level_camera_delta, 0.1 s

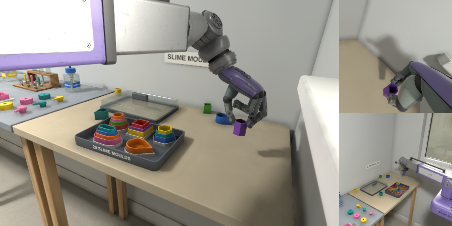R 186 197 460, 1 100 -1, 92 -1 -40, 25, tips 15 26 122, 23 65 123, 6 67 122, -8 30 73, -17 30 64. Base. Camera 293, 1 37 93, 100 -3 0

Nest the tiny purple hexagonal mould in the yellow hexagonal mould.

R433497519500479500485t501508498i499495499m500497499r500499496l501500497 B500500500
